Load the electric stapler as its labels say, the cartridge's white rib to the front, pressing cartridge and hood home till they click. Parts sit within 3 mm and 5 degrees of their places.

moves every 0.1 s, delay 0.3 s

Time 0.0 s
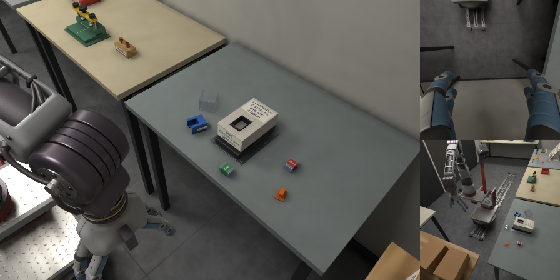C548 R465630305500600500573500568126t518426647i518574647m482574647r482426647e384532338

hold
R500498500
R499493501e499494502
R498486502e499487503
R498480502e499482504
R499476501e498481505
R499474501e498481505
R499475501e498481505
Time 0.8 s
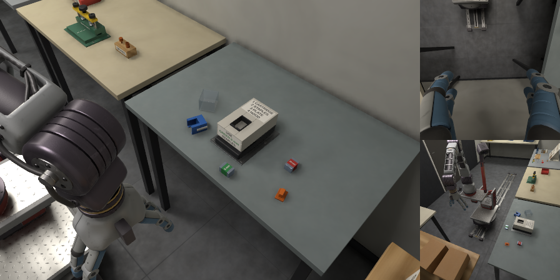C548 R464626306500600500573500568126t518426647i518574647m482574647r482426647e383530339

R500477500e500482505
R500478501e500482505
R500477501e500483505
R499479500e499484505
R499480500e500485505
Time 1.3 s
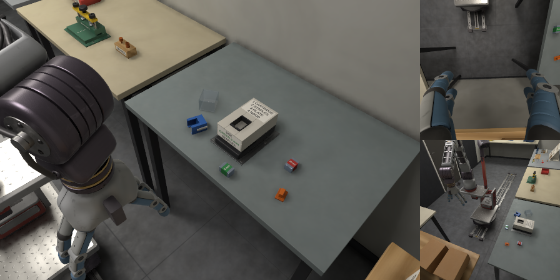C548 R464613306500600500573500568126t518426647i518574647m482574647r482426647e382520342

R500480500e500485505
R500478500e500485505
R501478499e501486505
R502478499e501488505
R502482498e502490504
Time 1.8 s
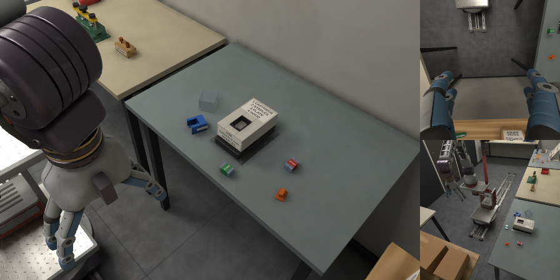C548 R463601307499600501573500568126t518426647i518574647m482574647r482426647e382512344

R502488497e503493503
R502494497
hold
R502501498
hold
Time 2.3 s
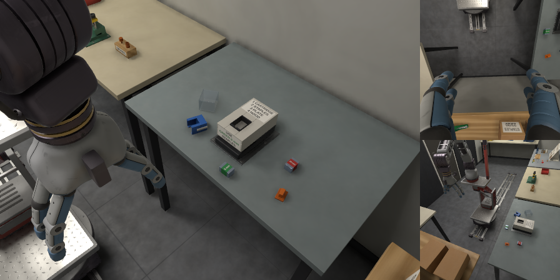C548 R464592306500600501573500568126t518426647i518574647m482574647r482426647e383506346

hold
hold
B501500505
B503500514
R500500501 B506500526
B508500537
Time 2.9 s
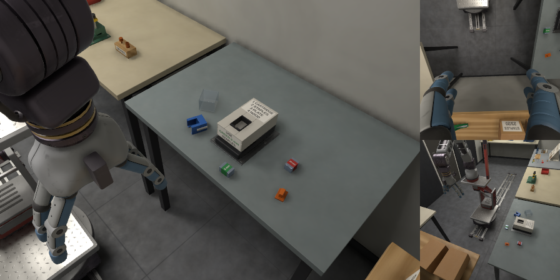C548 R465592305500600500573500568126t518426647i518574647m482574647r482426647e383506346

B510500547
B512499556
B515498564
B517498571
B518497577
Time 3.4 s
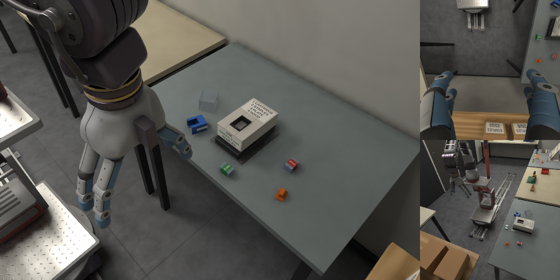C548 R476592320500600500566500575126t518426647i518574647m482574647r482426647e391506352

B518496581
B518495582
B518493582
B518492581
B517492579
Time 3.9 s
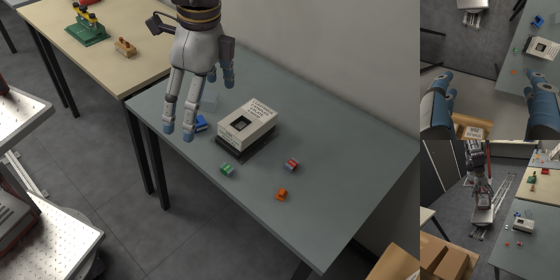C548 R496592360499600500544500590126t518426647i518574647m482574647r482426647e406506369

B515491575
B513491569
B511492561
B509493552
B507494543
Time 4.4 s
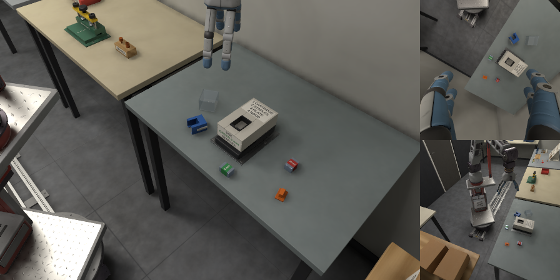C548 R505592407499600500517500599126t518426647i518574647m482574647r482426647e415506390

B505495533
B503497522
B502498510
hold
hold
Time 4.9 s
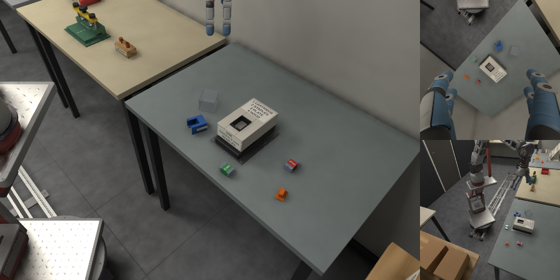C548 R502592436499600500499500600126t518426647i518574647m482574647r482426647e417506403

hold
hold
hold
R495516501501499498500t500501500i500499500m500499500r500501500
R489533502503497495500t500504500i500496500m500496500r500504500
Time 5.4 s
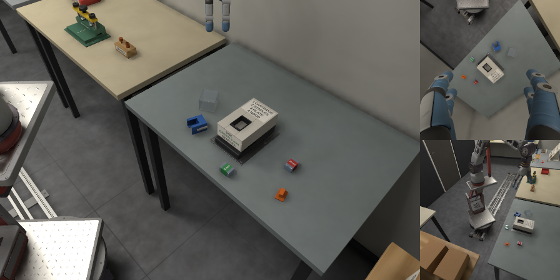C548 R501592438499600500497500600126t518426647i518574647m482574647r482426647e417506404

R483549503505495489500t500508500i500492500m500492500r500508500
R480558504507494484500t500510500i500490500m500490500r500510500
R478563504508494481500t500510500i500490500m500490500r500510500
R478564504508494479500t500508500i500490500m500490500r500510500
R478561504507494478500t500506500i500489500m500489500r500511500
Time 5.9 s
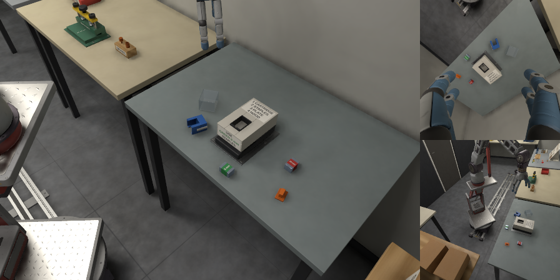C548 R497607439510599505492496600119t518432647i518568647m482568647r482432647e413504403

R479560504507493478500t500505500i500489500m500489500r500511500
R480560504506493478500t500506500i500489500m500489500r500511500
R479561504504493478500t500507500i500496500m500496500r500504500
R479561504503493479500t500508500i500496500m500496500r500504500
R480560504502493481500t500508500i500497500m500497500r500503500
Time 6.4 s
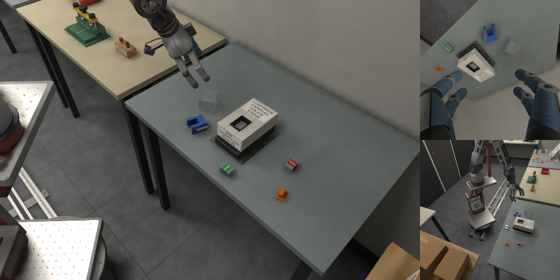C548 R487639442544588521477488597091t518444647i518552647m482552647r482448647e412504406

R481560505502493482500i500484499m500484499r500516499
R483560505501493483500t500497500i500500499m500500499r500500499
R486559505501494484500t500499500i500501500m500501500r500499500
R495551506501496487500t500501500i500506500m500506500r500494500
R503541507502498491500
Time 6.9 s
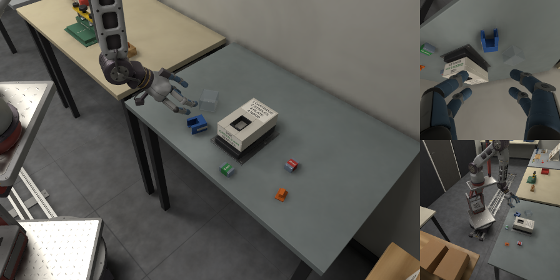C548 R477670444567567531462495592070t518455647i518540647m482540647r482460647e435528423

R506524505501499495500
hold
hold
hold
R508509501501501500500t500501500i500499500m500499500r500501500
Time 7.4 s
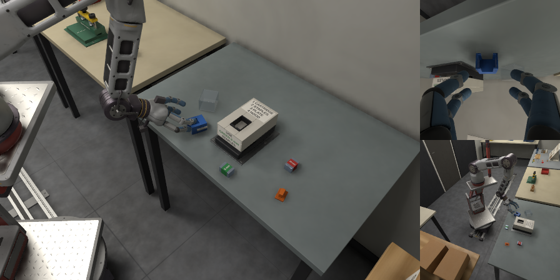C548 R476690447576555536457500590074t518455647i518545647m482545647r482455647e448563436

R515517501t500504500i500495500m500495500r500505500
R516520502501501501500t500508500i500492500m500492500r500508500
R512516503t500510500i500489500m500489500r500511500
R507510503t500511500i500488500m500488500r500512500
Rt500511500i500488500m500488500r500512500
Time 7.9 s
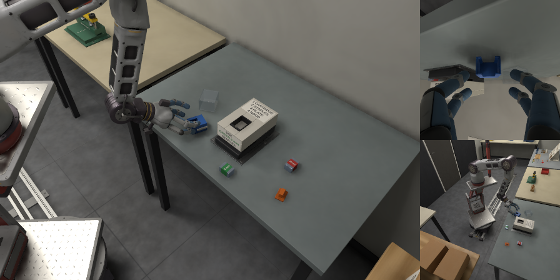C548 R480694447576554536458500591070t518457647i518543647m482543647r482457647e450567436

Rt500512500i500488500m500488500r500512500
Ri500492500m500489500r500511500
Rt500515495i500478493m500481494r500519494
Rt500529487i500457480m500465482r500535482
Rt500539479i500445465m500457470r500543470
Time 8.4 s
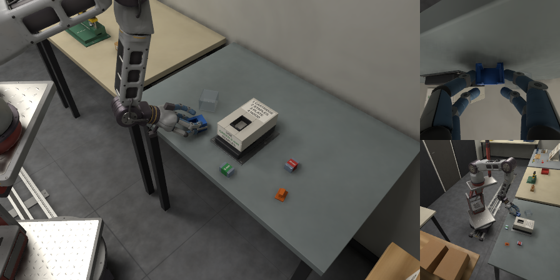C548 R483698448576555536458499591044t518471648i518531647m482526647r482474647e451571435

Ri500446467m500469479r500531479
R500498500t500542478i500442463m500471481r500529481
R500487501500501500500i500442464m500472482r500528482
R500475501501502502500i500443464
R501466501500504508500
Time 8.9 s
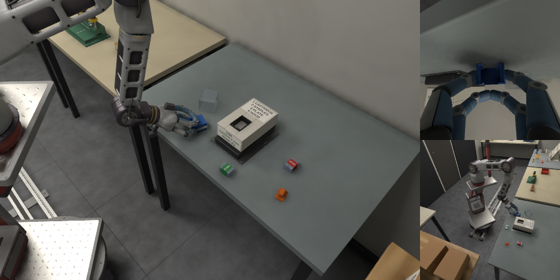C548 R483698448576555536458499591041t518473646i518530647m482505638r482495638e451571435

R502463500500507514500
R503458500501511520500
R505456499502515524500
R512457496503519525500
R518462493504521526500
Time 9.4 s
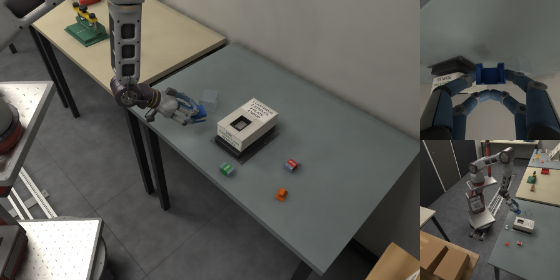C548 R483684448570565530466493594040t518473646i518530647m482505639r482495639e445552433

R522471491505521525500
R525480490506519524500
R528488490506519524500
R533493487507521528500
R536496486508523531500
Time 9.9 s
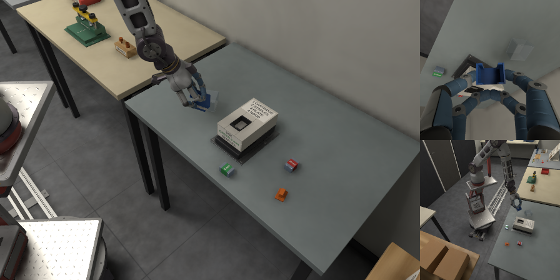C548 R490666445543589516505479598040t518473646i518530647m482505639r482495639e431523419

R539499484509522533500
R540500483510520533500
R541502482510517532500
R541503483510514528500
R538505484509510523500
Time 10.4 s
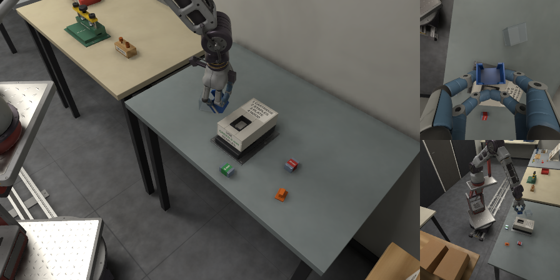C548 R507663438500598521552482584040t518473646i518530647m482505639r482495639e443530408

R532509486508506517500
R521515491505503511500
R511517495503501505500
R504511499
R501504500501500500500
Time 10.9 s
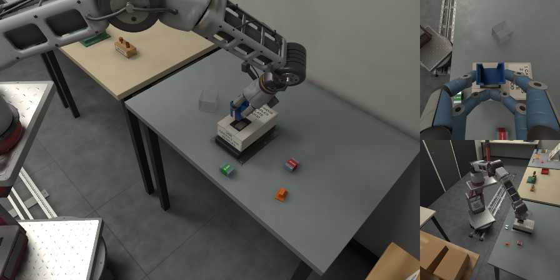C548 R525666431466586538572498570040t518473646i518530647m482505639r482495639e463563396

R500500501
hold
R500500500
R500503500500501501500
R499505500499501502500
R499506500
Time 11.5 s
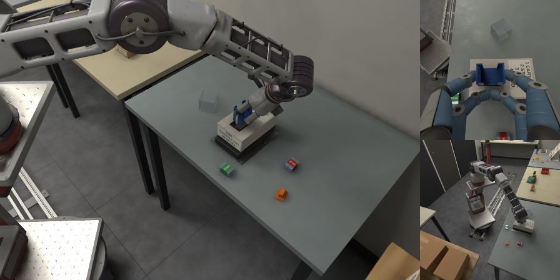C548 R527669430464584540572498569040t518473646i518530647m482505639r482495639e466574395

R500505500
R500506500
R500506500
R500506500
R500506500
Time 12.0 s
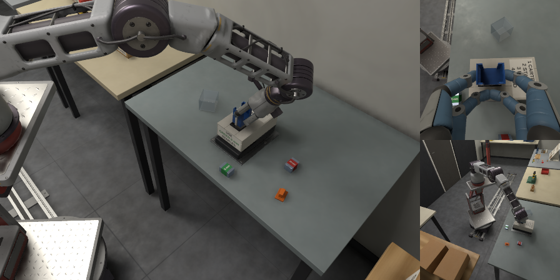C548 R526671430462584539573500569040t518473646i518530647m482505639r482495639e466576395

R500506500
R500506500t500541480m500471480r500529480
R500506500
hold
hold
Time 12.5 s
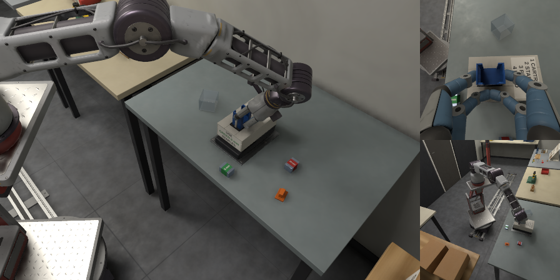C548 R526675430462584539573500569040t518473646i518530647m482505639r482495639e467578395

R499508501
R498511501
R498513501
R498512501
R498515501
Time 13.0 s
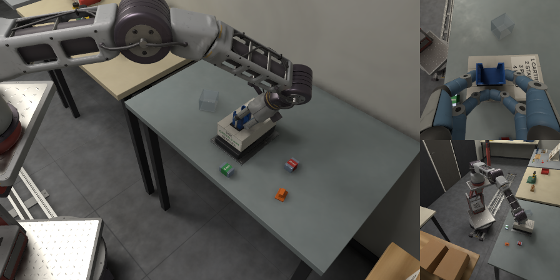C548 R526675430462584540573500569040t519473646i518530647m482505639r482495639e467580395

R498516502t499542478i500443465
hold
R498511502
hold
hold
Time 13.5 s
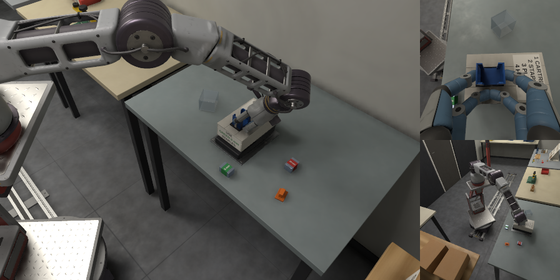C548 R526679430462583540573500569040t519473646i518529646m482505639r482495639e467582395

R498506501t500523492i500467488m500484491r500516491
R498502502t501500500i500499500m500499500r500501500
R498501502t500499500i500500501m500500501r500500501
Rm500500499r500500499
Rt499500500i500499500m500500499r500500499
R499498500t500499500i500499500m500500499r500500499
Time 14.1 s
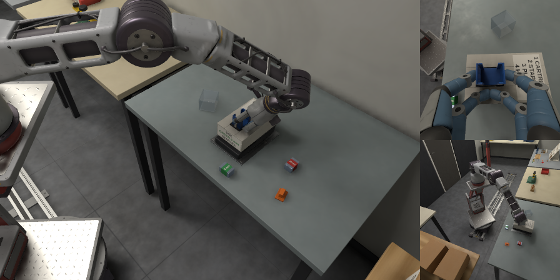C548 R526678430462583540573500569043t519472646i518531646m482506640r482494640e467581395

R498488498500501500500t500496500i500503500m500504501r500496501
R496479495499503501500t500491500i500507499m500517504r500483504
R495480492498510502500t500491500i500510499m500525505r500475505
R493488490497517504500t500495500i500507499m500523505r500477505
R491493486495525505500t500499500i500502500m500515503r500485503
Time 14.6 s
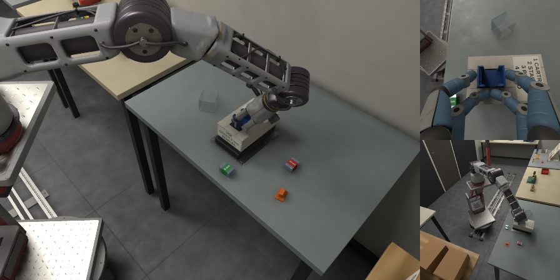C548 R525676430463584540573500568050t519468646i518535647m482509641r482491641e467579395

R489495484493531506500t500501500i500498500m500508501r500492501
R488496483492538508500t500502500i500496500
R487498483491543509500i500496500
R486499482490546510500
R487499483490547510500i500498500m500501500r500499500
